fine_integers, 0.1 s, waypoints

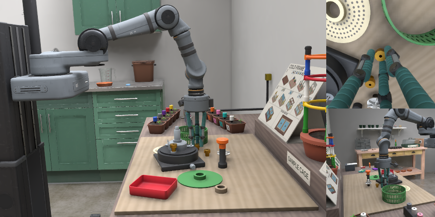R 589 136 44, 0 -1 -100, 11 99 -1, 25. Base. Camera 514 -1223 439, -4 98 -18, 100 4 -4
58887,13637,4380,-1672,-31350,116,2485,0,0,0

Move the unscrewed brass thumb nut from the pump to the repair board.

59061,13796,4183,-1552,-31392,-17,3207,-3,10,-1
